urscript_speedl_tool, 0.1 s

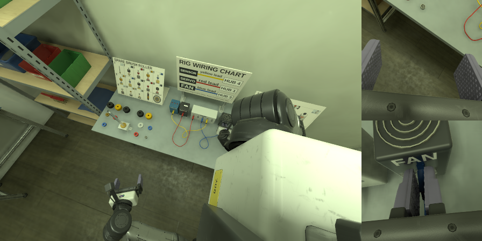R 319 895 352, 24 61 76, 95 0 -31, 11. L -235 649 -12, -13 62 78, 99 -1 17, 94. Base. Camera 962, 0 91 41, 100 0 0

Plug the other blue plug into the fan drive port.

speedl(in_tool([-0.014, 0.000, -0.010, 0.00, 0.00, 0.00]), a=5) # right
rq_move(255) # right
speedl(in_tool([0.000, 0.000, 0.000, 0.00, 0.00, 0.00]), a=5) # left
rq_move(0) # left
set_base([0.000, 0.000, 0.00])
